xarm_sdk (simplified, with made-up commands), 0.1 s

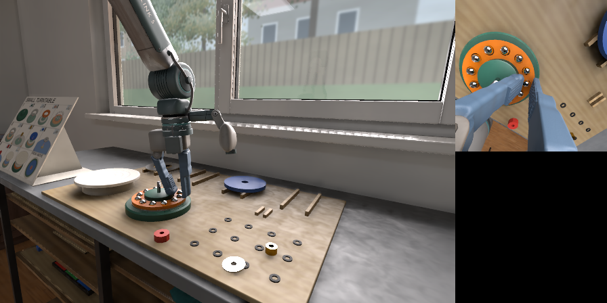R 486 -154 51, 2 -8 -100, 26 -96 9, 15. Camera 14 -411 251, 94 30 -19, 31 -95 3
arm.set_servo_cartesian([486.2, -153.9, 50.6, 175.0, -0.1, 15.0])
arm.set_gripper_position(146)

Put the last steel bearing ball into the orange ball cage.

arm.set_servo_cartesian([485.3, -153.2, 47.9, 174.8, 0.0, 15.0])
arm.set_gripper_position(248)
